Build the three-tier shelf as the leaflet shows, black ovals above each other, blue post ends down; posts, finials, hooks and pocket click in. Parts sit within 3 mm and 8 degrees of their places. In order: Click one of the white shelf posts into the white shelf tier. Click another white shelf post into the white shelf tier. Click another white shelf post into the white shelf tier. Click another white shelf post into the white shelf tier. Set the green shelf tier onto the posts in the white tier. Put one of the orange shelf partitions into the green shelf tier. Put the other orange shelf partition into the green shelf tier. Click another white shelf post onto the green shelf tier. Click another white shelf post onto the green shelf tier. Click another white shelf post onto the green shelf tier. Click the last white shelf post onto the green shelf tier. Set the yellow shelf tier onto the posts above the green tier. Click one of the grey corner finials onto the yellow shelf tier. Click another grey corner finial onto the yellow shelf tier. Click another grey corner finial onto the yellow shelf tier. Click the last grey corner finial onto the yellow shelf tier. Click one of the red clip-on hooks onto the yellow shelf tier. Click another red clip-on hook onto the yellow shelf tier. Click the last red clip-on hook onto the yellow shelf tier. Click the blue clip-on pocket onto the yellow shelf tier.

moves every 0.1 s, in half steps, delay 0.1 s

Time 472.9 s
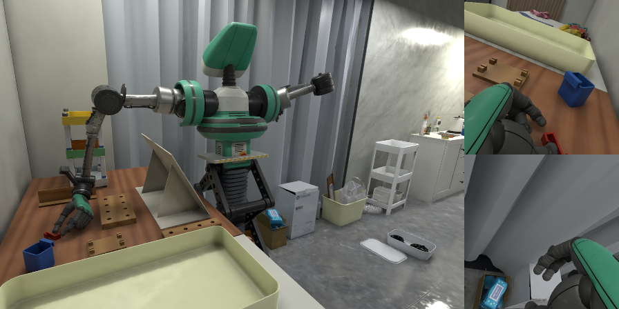C515 R574547675500600500489500599036t515521624i524573626m506573626r490540566l479539560e610490573 L365615431468557424410507544013t515473624i515433626m506457574r490460566l479461560e386515484

L500480500506506496500
L501480498512512493500
L499486497519516489500
L497490496525520485500
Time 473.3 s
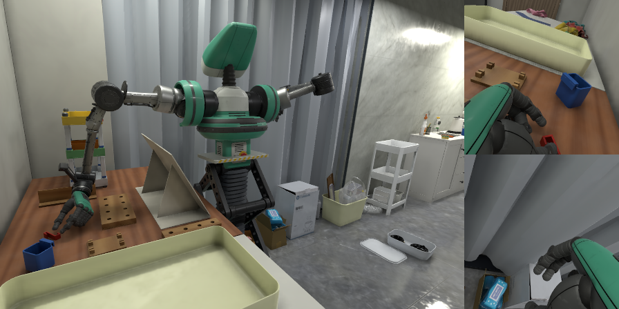C515 R573547675500600500489500599036t515521624i524573626m506573626r490540566l479539560e610490573 L365613431467560427412507546013t515473624i515433626m506457574r490460566l479461560e387510482

L495492496527524482500e526456479
L496492494525526481500e525462481
L495492496523524480500e523466484
L494492495524524478500
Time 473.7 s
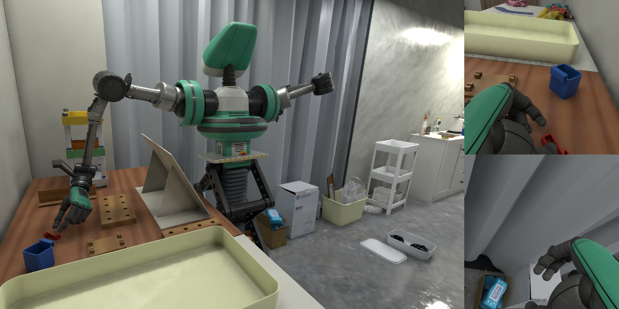C515 R574547675500600500489500599036t515521624i524573626m506573626r490540566l479539560e610490573 L364611431464576446422508562013t515473624i515433626m506457574r490460566l479461560e392502478

L492494494524524478500
L492494494522524477500
L491494496520524476500
L491494496519524474500
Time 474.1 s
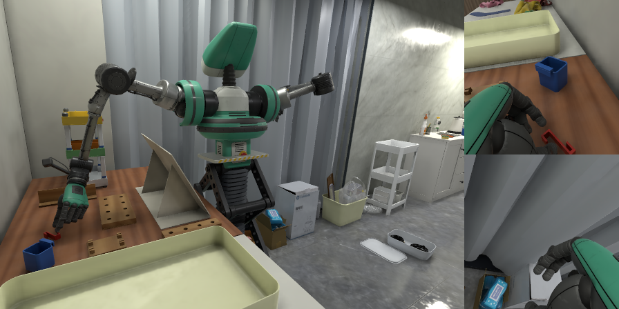C515 R574547675500600500489500599036t515521624i524573626m506573626r490540566l479539560e610490573 L363610430469588465435507576013t515473624i515433626m506457574r490460566l479461560e396496476

L489496495519524474500
L489496495517524473500
L488496497515524474500
L490498497516524472500
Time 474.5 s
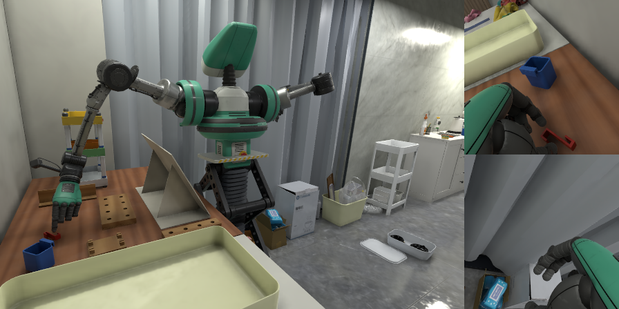C515 R574547675500600500489500599036t515521624i524573626m506573626r490540566l479539560e610490573 L362610430479596479448507585013t515473624i515433626m506457574r490460566l479461560e398493476

L487498498514524471500e506506492
L487498498514524471500
L487498498512524470500
L487500498510524469500
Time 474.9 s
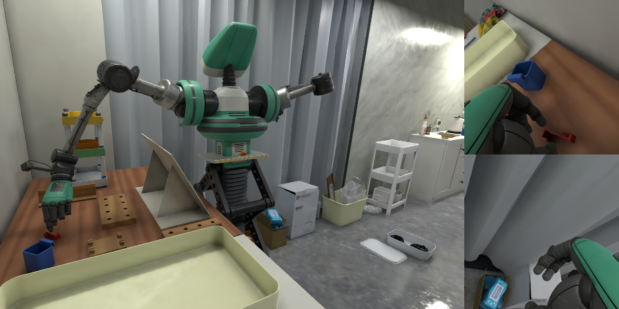C515 R574547675500600500489500599036t515521624i524573626m506573626r490540566l479539560e610490573 L360610430498600493467506594013t515473624i515433626m506457574r490460566l479461560e398494474

L489500499508524470500
L488502501508524470500
L487500500506524469500
L487502500504524469500
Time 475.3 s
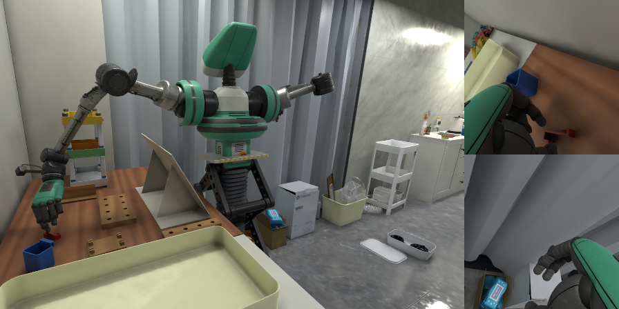C515 R574547675500600500489500599036t515521624i524573626m506573626r490540566l479539560e610490573 L358609430518598498484505599013t515473624i515433626m506457574r490460566l479461560e397498475

L487502500504524469500
L488502501502524468500
L488502501501524470500
L490502502499526469500
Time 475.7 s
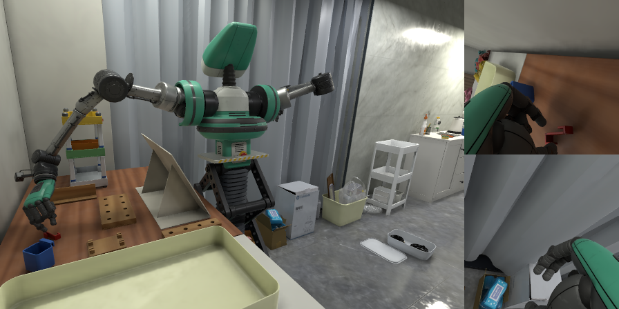C515 R574547675500600500489500599036t515521624i524573626m506573626r490540566l479539560e610490573 L357610430539592496502504600013t515473624i515433626m506457574r490460566l479461560e393503477

L490504502497526470500
L489504504495524469500
L488504503495524469500
L489506504495524469500
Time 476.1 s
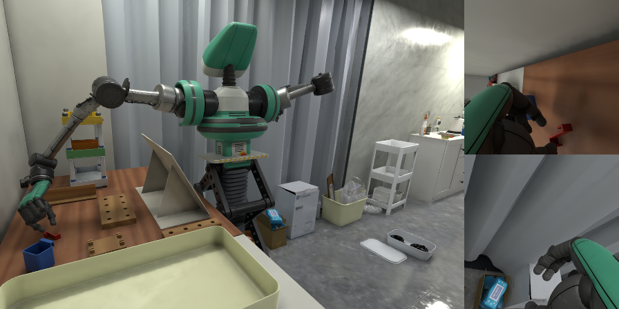C515 R574547675500600500489500599036t515521624i524573626m506573626r490540566l479539560e610490573 L355610430557581486520503598013t515473624i515433626m506457574r490460566l479461560e389509480

L492506503494524471500
L494508504491524472500
L495508502491522473500
L496506503492518479500
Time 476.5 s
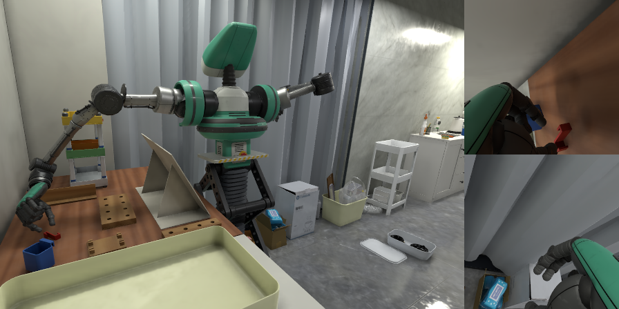C515 R573547675500600500489500599036t515521624i524573626m506573626r490540566l479539560e610490573 L354610430569567472537500593013t515473624i515433626m506457574r490460566l479461560e385515484

L497504501493512486500
L500502500496506494500
hold
hold
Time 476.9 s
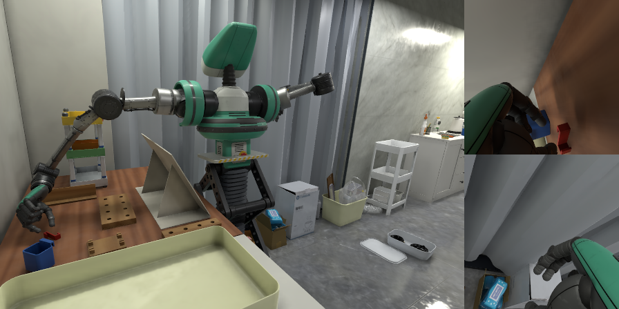C515 R573547675500600500489500599036t515521624i524573626m506573626r490540566l479539560e610490573 L353611430573557463545500589013t515473624i515433626m506457574r490460566l479461560e384519486

hold
L500510500500502500500
L500522500
L500528500
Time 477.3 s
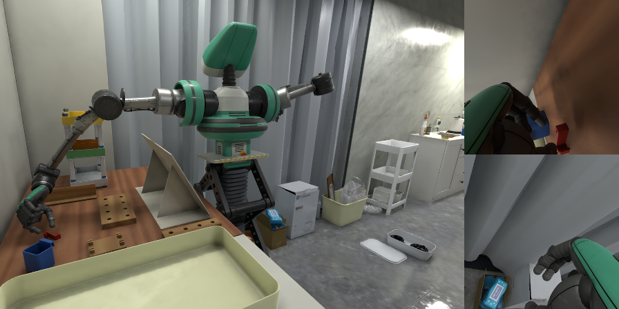C515 R574547675500600500489500599036t515521624i524573626m506573626r490540566l479539560e610490573 L353613430573557462546500589013t515473624i515433626m506457574r490460566l479461560e384519486

L500526500
L500516500
hold
hold
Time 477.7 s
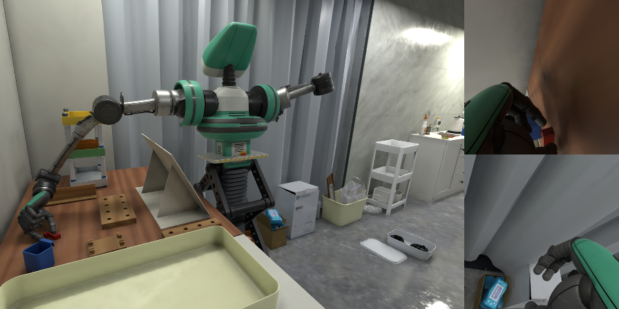C515 R573547675500600500489500599036t515521624i524573626m506573626r490540566l479539560e610490573 L353617430573557462546500589013t515473624i515433626m506457574r490460566l479461560e383524489

Lt499497500i500505500
Lt500495500i501507500
Li501507500
Lt500496500i501507499
Lt500496500i501507500
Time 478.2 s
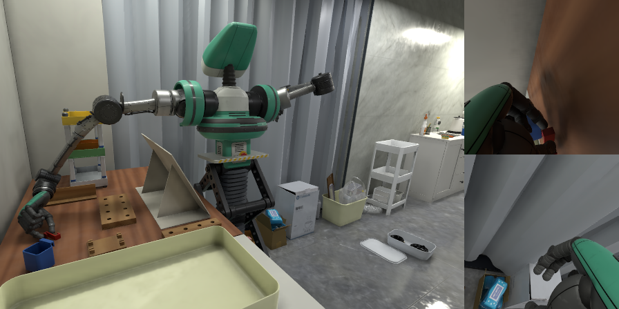C515 R574547675500600500489500599036t515521624i524573626m506573626r490540566l479539560e610490573 L353617430573557462546500589007t515469624i516439626m506457574r490460566l479461560e383524489

Lt500496500
Lt500496500i501505500
L500500500t500497499i500504498l500500499
Lt501493498i501508497m500500498r500500498l500500498
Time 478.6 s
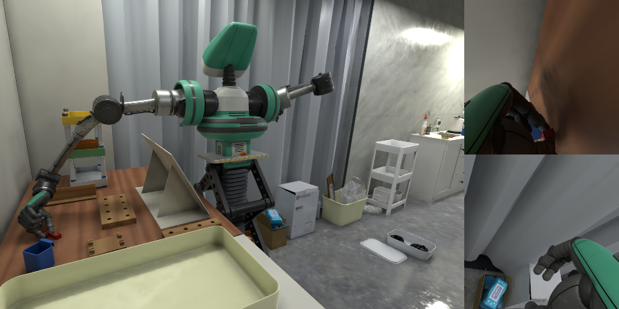C515 R574547675500600500489500599036t515521624i524573626m506573626r490540566l479539560e610490573 L353617430573557462546500589001t515467625i516444627m506457574r490460566l479461560e383524489

Lt501490496i501511495m500500497r500500497l500500497
Lm500500497l501500497
Lt501489497m500500497r500500497
Li502510497m500500497r500500497l501499497
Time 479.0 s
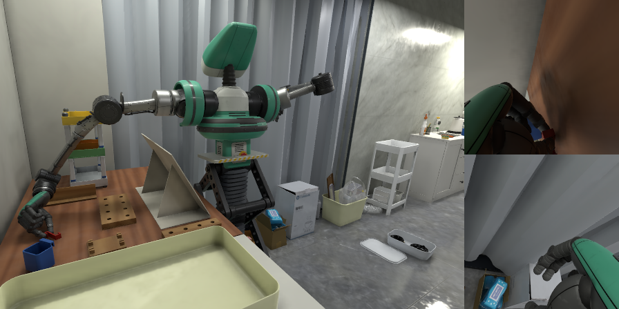C515 R574547675500600500489500599036t515521624i524573626m506573626r490540566l479539560e610490573 L353617430573557462546500589000t515466624i516446625m506457571r490460564l479461557e383524489

Lm500500497
Lm500500497r500500497l500500498
Lt501490497m500500497r500500497l500500498
L500488500
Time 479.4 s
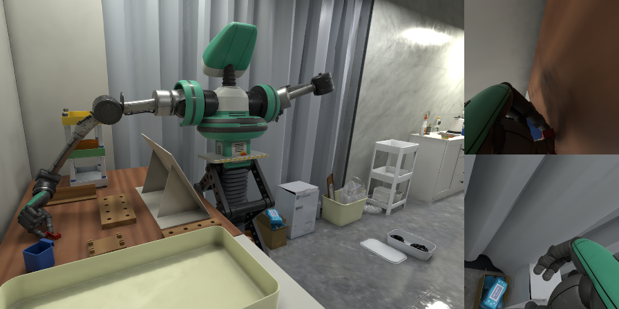C515 R574547675500600500489500599036t515521624i524573626m506573626r490540566l479539560e610490573 L353617430573557462546500589000t515465624i517445626m506456568r491460561l479460554e383524489

L500468500m500500497r499499497l500499498
L499440502501500503500
L498416504503502508500e530418457
L494398508506504512500m500499498r500499499l500499499e545406448
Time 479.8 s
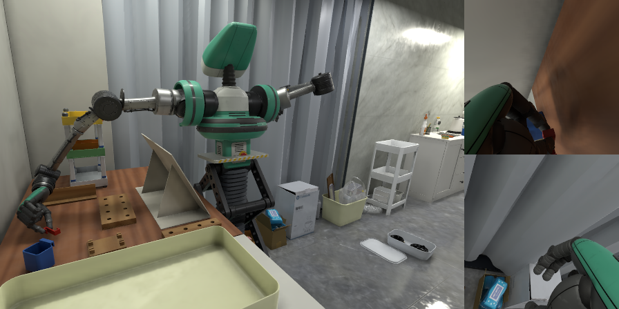C515 R573547675500600500489500599036t515521624i524573626m506573626r490540566l479539560e610490573 L353611430572558462546500589000t515465624i517445626m506456565r490459557l479459552e384518486

L490390517509506513500
L483386525510506516500
L479386534510506516500r500498499
L476390542510504516500e552434478
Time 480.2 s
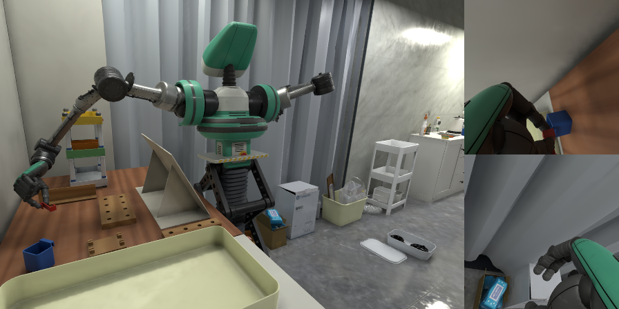C515 R574547675500600500489500599036t515521624i524573626m506573626r490540566l479539560e610490573 L351590433565567463550500587000t515465624i517445626m506455563r490459557l478458551e394499476

L472396549510504516500e548448483
L469402556512506517500
L468404562512506517500
L470408568514506518500
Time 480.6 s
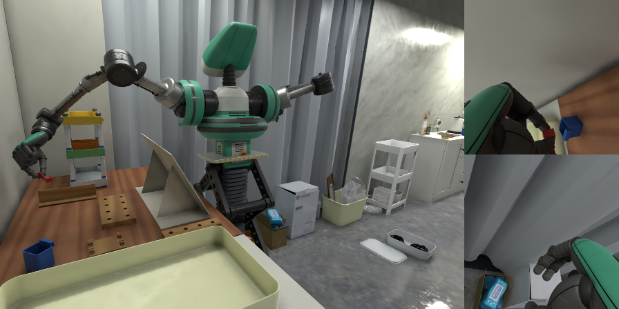C515 R574547675500600500489500599036t515521624i524573626m506573626r490540566l479539560e610490573 L345569443554576465554501584000t515465624i517445626m506455563r490457556l478458551e405487473

L472412573514508518500
L474418578516508519500e527482495
L475420581516508519500e520488494
L476424584517508519500e515492496
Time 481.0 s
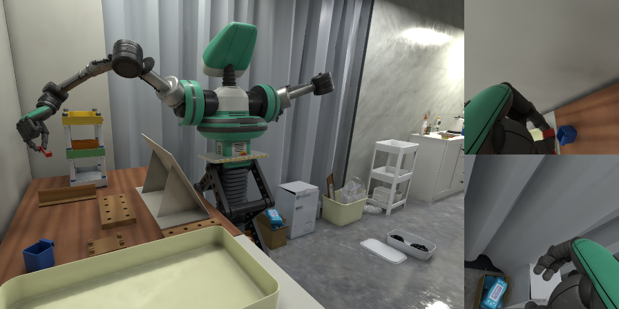C515 R574547675500600500489500599036t515521624i524573626m506573626r490540566l479539560e610490573 L339551458541586469558501581000t515465624i517445626m506455563r490457556l478458551e411480472

L478428587517508519500e512490499
L481432591517508519500e506494501
L486436595519508520500t502490497
L488440599519508520500
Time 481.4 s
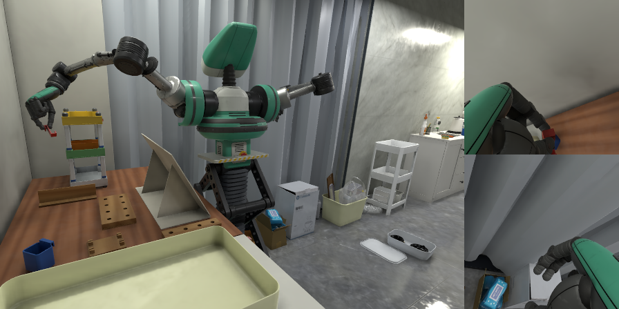C515 R574547675500600500489500599036t515521624i524573626m506573626r490540566l479539560e610490573 L334536475527594477563500578000t515465624i517445626m506455563r490457556l478458551e414478472

L492444600521510521500
L496448602521510521500
L499452604523510522500
L505456605523510522500
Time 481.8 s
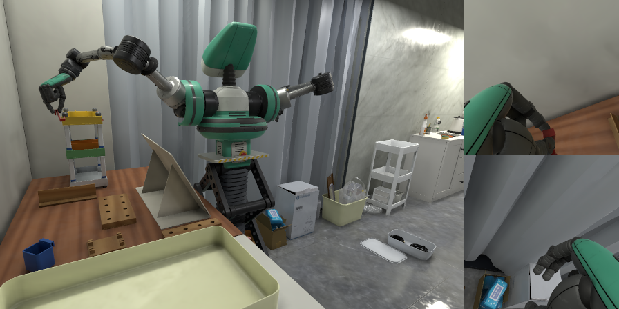C515 R574547675500600500489500599036t515521624i524573626m506573626r490540566l479539560e610490573 L331525496511599489568500573000t515465624i517445626m506455563r490457556l478458551e414477472

L509460606524510520500e489510499
L513466608525510521500
L517472608525510521500
L523478609527512522500
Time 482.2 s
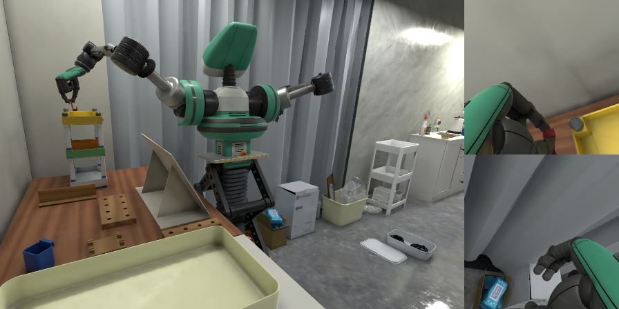C515 R574547675500600500489500599036t515521624i524573626m506573626r490540566l479539560e610490573 L332517518496600505573500568000t515465624i517445626m506455563r490457556l478458551e412479473

L528484609527512522500
L531496608529512523500
L536510606529512523500
L534530596530512521500
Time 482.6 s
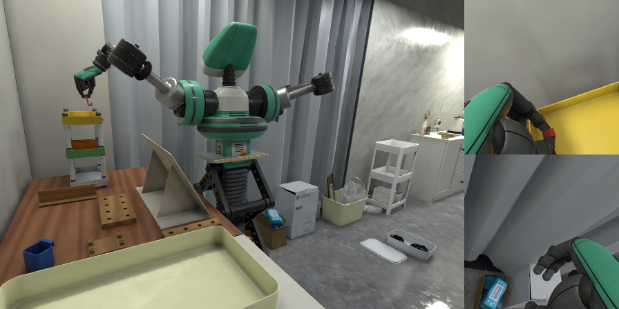C515 R574547675500600500489500599036t515521624i524573626m506573626r490540566l479539560e610490573 L337513541481595523578500562000t515465624i517445626m506455563r490457556l478458551e410480473

L527550577531512519500
L515562552528510516500
L504558524521508512500
L497542505512506508500
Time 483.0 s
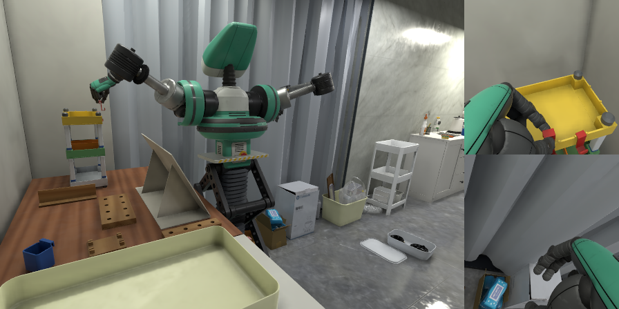C515 R574547675500600500489500599036t515521624i524573626m506573626r490540566l479539560e610490573 L342522558471585543583500556000t515465624i517445626m506455563r490457556l478458551e408484472

L496520498
hold
hold
L496502498494498495500
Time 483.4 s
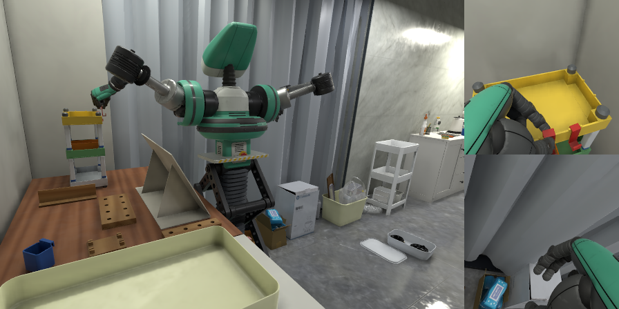C515 R574547675500600500489500599036t515521624i524573626m506573626r490540566l479539560e610490573 L341527559470582548584500554000t515465624i517445626m506455563r490457556l478458551e409485470

L493506497487496489500
L488508497479494483500
L487510496478494481500t503490497
L488512497480496482500
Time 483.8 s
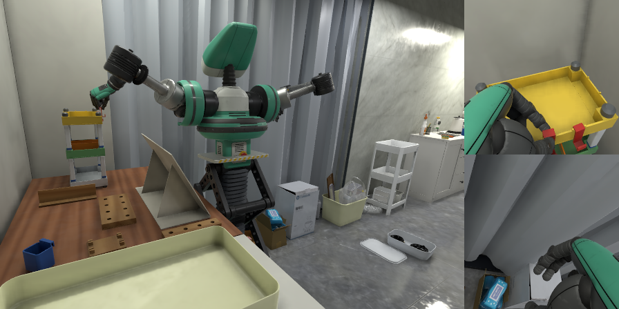C515 R574547675500600500489500599036t515521624i524573626m506573626r490540566l479539560e610490573 L340528558474587541583499556000t515465624i517445626m506455563r490457556l478458551e405485474

L493512497484496488500
L498514499
L500516500
L500518500498500504500
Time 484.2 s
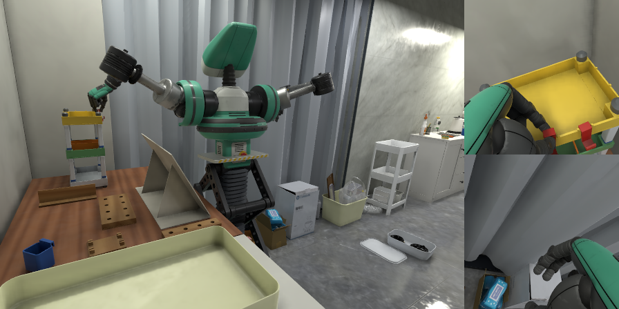C515 R573547675500600500489500599036t515521624i524573626m506573626r490540566l479539560e610490573 L339531558481593531581497558000t517466624i517445626m506455563r490457556l478458551e400485478

L500516500
L499510502498500504500
L498504504497500505500
L498502504501500507500
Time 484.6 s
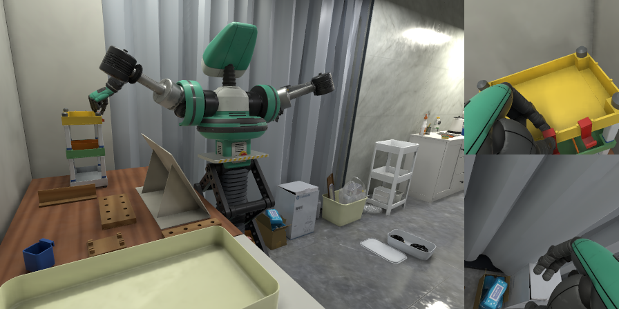C515 R574547675500600500489500599036t515521624i524573626m506573626r490540566l479539560e610490573 L339534558480593529581499558001t516466624i517446626m506455563r490457556l478458551e400485479

L499504502509500509500
L500504500517500510500
L501504498521500512500
L501506498517500510500
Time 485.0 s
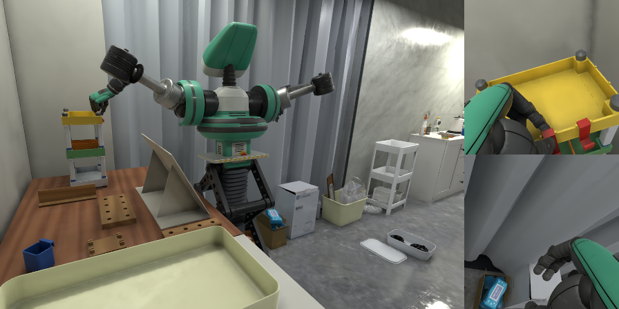C515 R574547675500600500489500599036t515521624i524573626m506573626r490540566l479539560e610490573 L339534558474590534581501558001t516466624i517446626m506455563r490457556l478458551e402484477

L501506498
L500504500504500502500
hold
hold
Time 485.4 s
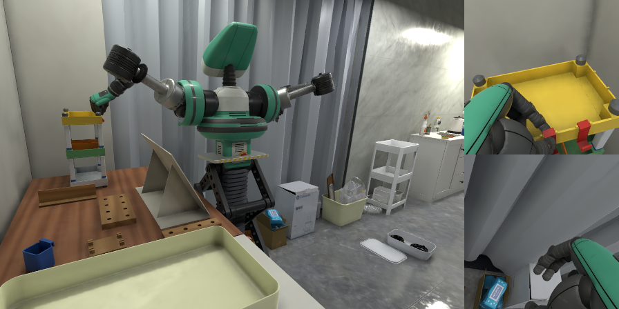C515 R574547675500600500489500599036t515521624i524573626m506573626r490540566l479539560e610490573 L339535558469586541581501558000t517466624i517445626m506455563r490457556l478458551e405484474

hold
L499510497t502480493i503518492m500500501r500500501l500500501
L501518494t503469486i505530484
L502524492t504463481i506535479
L502528492e499506497
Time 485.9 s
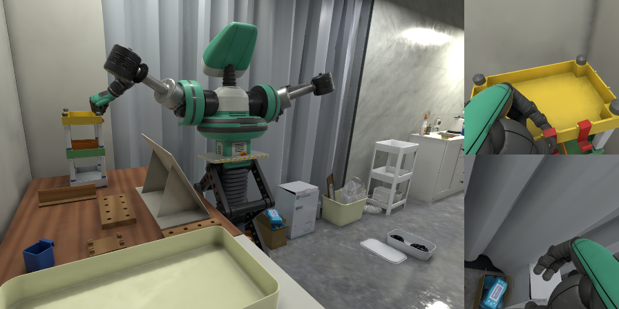C515 R574547675500600500489500599036t515521624i524573626m506573626r490540566l479539560e610490573 L339535557469585542581501558000t518465624i520446626m506455563r490457557l478458552e406484474

L502528492m500500499r499500499l500500499
Lt502465482i507535479
hold
hold
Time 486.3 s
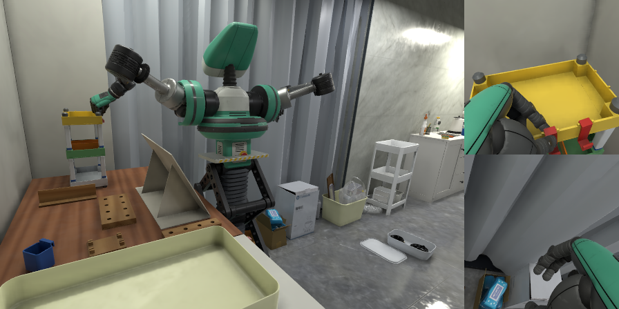C515 R574548675500600500489500599036t515521624i524573626m506573626r490540566l479539560e610490573 L340536557468584543581501558000t519464624i517446625m506455563r489457556l478458551e406485473

L496512498
L496500500
L495492502
L496486503
hold
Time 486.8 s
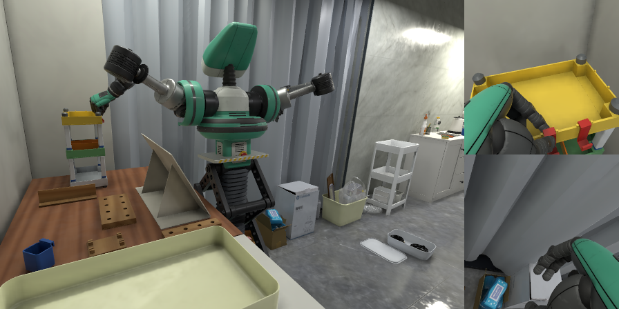C515 R573548675500600500489500599036t515521624i524573626m506573626r490540566l479539560e610490573 L339535557469585542581501558000t517464624i516446626m506455563r489457556l478458551e406485473

L499492502
hold
hold
hold
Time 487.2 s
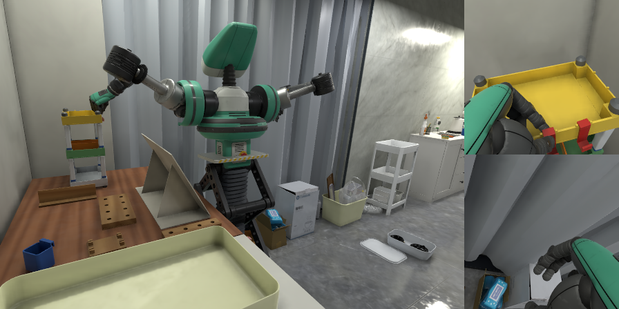C515 R574547675500600500489500599036t515521624i524573626m506573626r490540566l479539560e610490573 L339534558470586542581500558000t516464624i516446626m506455563r489457556l478458551e405485474

L500504500t506461478i509539473
L500508500t504469485i507532482
L500508500t501489497i502512496
Lt500501500i500499500
Lt500501500i500499500
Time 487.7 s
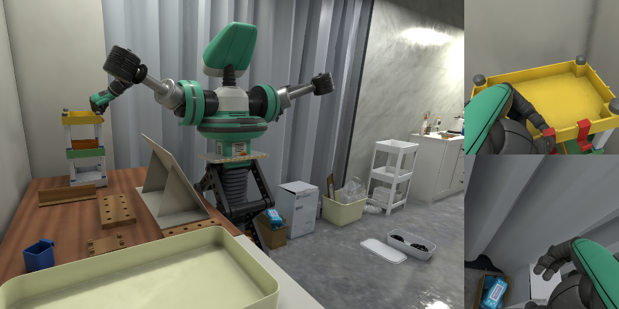C515 R574547675500600500489500599036t515521624i524573626m506573626r490540566l479539560e610490573 L339535558469586542581501558000t516465624i516445626m506455563r489457556l478458551e405485474

Lt500501500i500498500
Lt501501499i500498499
Lt500504499i499493499m500500502r500501501l500501501
Lt500508500i499490500r501503503l500500503
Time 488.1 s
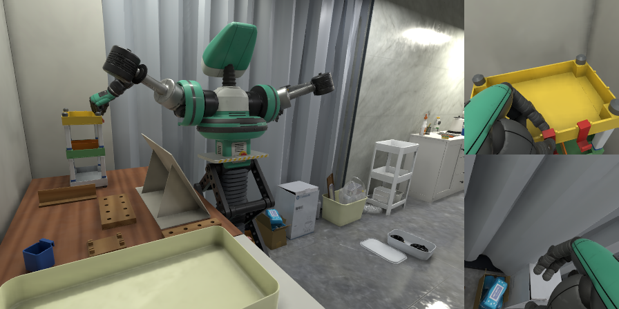C515 R574547675500600500489500599036t515521624i524573626m506573626r490540566l479539560e610490573 L339535558469586542581501558003t516468624i516443626m506455563r489457556l478458551e405485474

Lm500501507r500502506l501502505
Lt499503500m500501504r500501506l501501503
Lt499499500m500501507r500500503l501502505
Lm500500505r500500502l501501504
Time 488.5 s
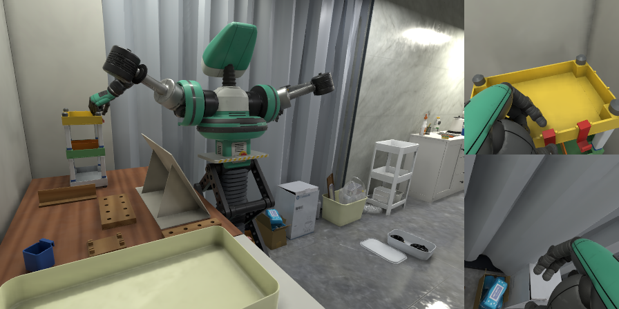C515 R574547675500600500489500599036t515521624i524573626m506573626r490540566l479539560e610490573 L339535558469586542581501558015t516475624i515434626m506456568r490460561l478460555e405485474

Lm500500505r500500502l501501503
hold
Lr500500502l500500501
Lr500500502
L500488500
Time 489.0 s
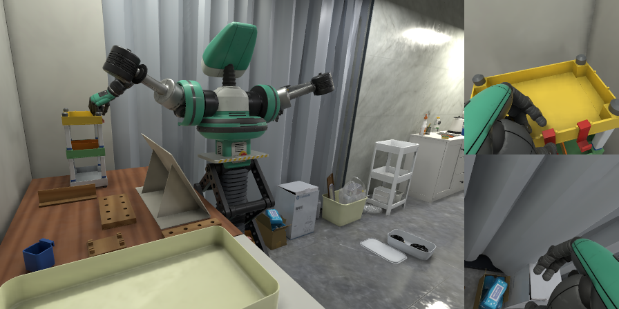C515 R574547675500600500489500599036t515521624i524573626m506573626r490540566l479539560e610490573 L339535558470586542581501558013t515473624i515433626m506457574r490460565l479461559e405485474

L500464500
L497454501504496497500
L497464501512490494500
L496480500518484491500
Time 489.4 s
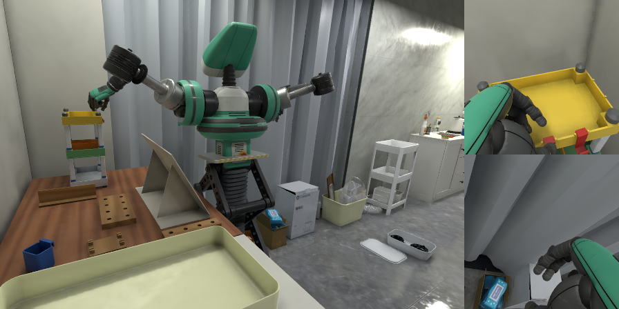C515 R574547675500600500489500599036t515521624i524573626m506573626r490540566l479539560e610490573 L339528558470585542580499560013t515473624i515433626m506457574r490460566l478461560e405485474

L494484499524478487500
L494488499527476486500
L492490498529474485500
L491492496527472484500
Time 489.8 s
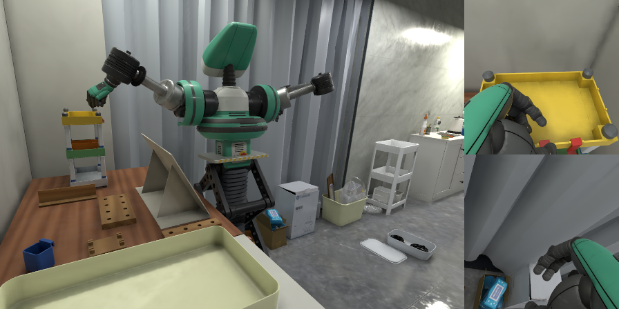C515 R573547675500600500489500599036t515521624i524573626m506573626r490540566l479539560e610490573 L338525558470580552569481569013t515473624i515433626m506457574r490460566l478461560e404486473

L492490494527472484500
L493490492527472486500
L492492489525470485500
L490492489525470485500
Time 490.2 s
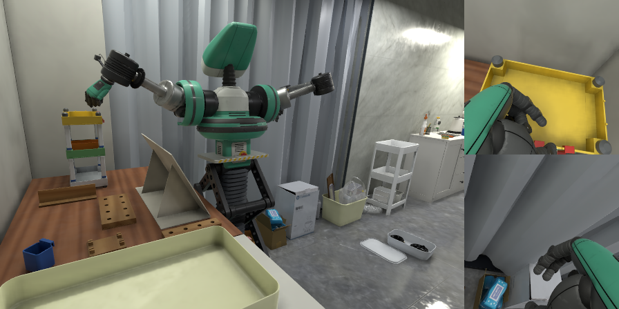C515 R574547675500600500489500599036t515521624i524573626m506573626r490540566l479539560e610490573 L336523557466572561552460576013t515473624i515433626m506457574r490460566l478461560e404488473

L490492489525470485500
L490492484525470485500
L489492481523470484500
L488490479522468486500
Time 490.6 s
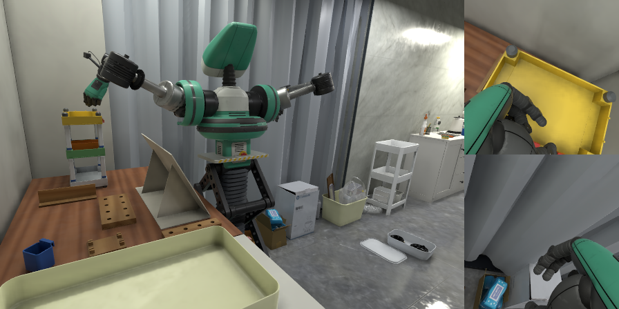C515 R574547675500600500489500599036t515521624i524573626m506573626r490540566l479539560e610490573 L334522555461566565533445576013t515473624i515433626m506457574r490460566l478461560e403489472

L488490479522468486500
L487492476522468486500
L484492473522466486500e501510494
L486490469520466485500
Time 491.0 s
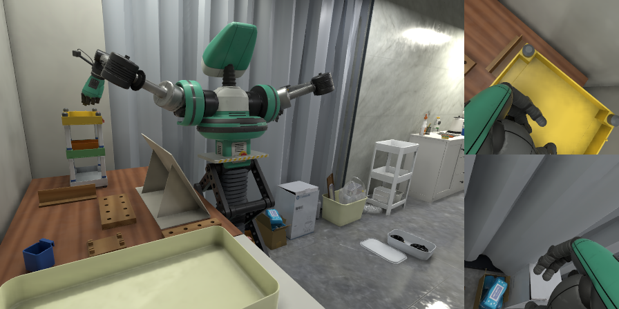C515 R574547675500600500489500599036t515521624i524573626m506573626r490540566l479539560e610490573 L331519550451559565507429570013t515473624i515433626m506457574r490460566l478461560e404490471

L485490466519466487500
L483492461519466487500
L484492459519466487500
L484492455519466487500
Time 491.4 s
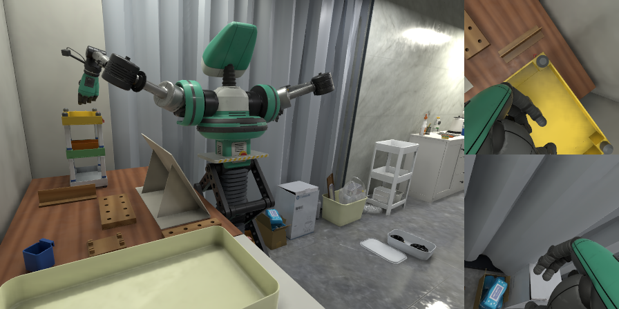C515 R574547675500600500489500599036t515521624i524573626m506573626r490540566l479539560e610490573 L327517542442555560484420558013t515473624i515433626m506457574r490460566l478461560e405491470

L481494451519464489500
L481496447519464489500
L481498442517464488500
L481500438517464488500
